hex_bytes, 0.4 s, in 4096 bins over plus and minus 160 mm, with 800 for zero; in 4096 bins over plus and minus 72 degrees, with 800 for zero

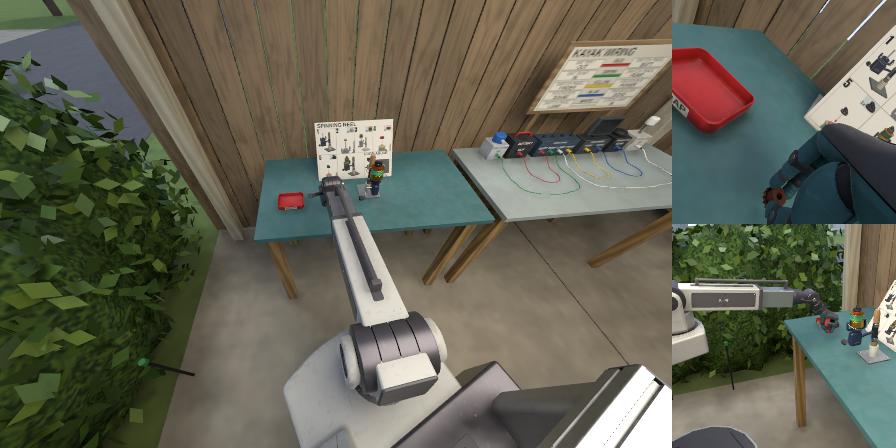R -57 775 782, 0 100 0, -22 0 97, 10, tips 15 35 121, 23 60 122, 6 60 123, -8 29 70, -17 31 62. Base. Camera 826, 0 77 64, 100 0 0

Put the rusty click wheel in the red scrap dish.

B3F9426B47FF7FE77BFFF8008008008008008008008008008017F67D08047FE7D8800800800
